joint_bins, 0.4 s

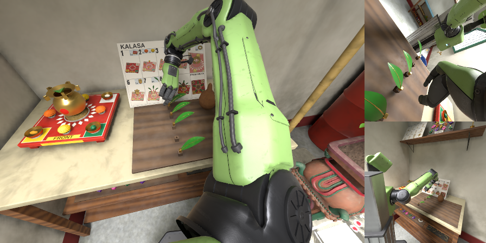R joints -46 135 66 95 6, 468 -387 877, 26 35 -90, -76 65 3, 15, tips 15 26 124, 15 67 125, 6 44 75, -10 40 66. Torso joints 473. Base. Head -50 45. Camera 102 -63 1231, 46 -54 -71, -77 -64 0

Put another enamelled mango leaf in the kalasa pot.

128 128 129 127 128 39 128 128 128 128 128 128 128 128 128 128 128 128 128 128 128 126 128 128
